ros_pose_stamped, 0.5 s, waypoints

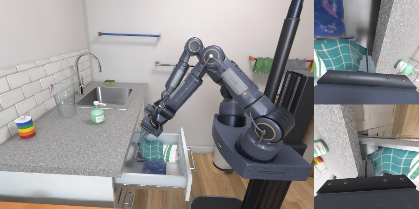R 572 -156 915, 57 18 -80, -81 1 -58, 3. L 574 -22 913, 57 -17 -81, 82 -1 58, 3. Base. Camera 484 789 1451, 1 -92 -39, -100 -3 3
right_pose: {position: {x: 0.5719, y: -0.1564, z: 0.9153}, orientation: {x: -0.687, y: 0.654, z: -0.155, w: 0.276}}
right_gripper: {position: 0.0028}
left_pose: {position: {x: 0.5735, y: -0.0220, z: 0.9129}, orientation: {x: 0.692, y: 0.651, z: 0.154, w: 0.271}}
left_gripper: {position: 0.0028}
base: {forward: 0.0000, left: 0.0000, turn_left: 0.000}

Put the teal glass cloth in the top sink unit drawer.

right_pose: {position: {x: 0.5362, y: -0.1559, z: 0.8631}, orientation: {x: -0.696, y: 0.673, z: -0.105, w: 0.227}}
right_gripper: {position: 0.0038}
left_pose: {position: {x: 0.5369, y: -0.0213, z: 0.8555}, orientation: {x: 0.701, y: 0.668, z: 0.106, w: 0.225}}
left_gripper: {position: 0.0038}
